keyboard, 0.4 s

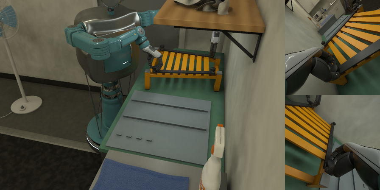R 66 702 1311, 0 100 0, 91 0 -41, 25, tips 16 27 125, 23 67 125, 6 67 125. L 453 701 1506, 0 100 0, 21 0 98, 25, tips 15 -27 125, 25 -66 125, 7 -67 125. Base. Camera 852, 0 57 82, 100 1 0

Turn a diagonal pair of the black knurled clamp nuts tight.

R> r1 q40 z3 thumb -1 -3 0 index 0 0 -1 middle 0 1 -1 L> q40 z5 thumb 0 2 0 index 0 -2 0 middle 0 -2 0
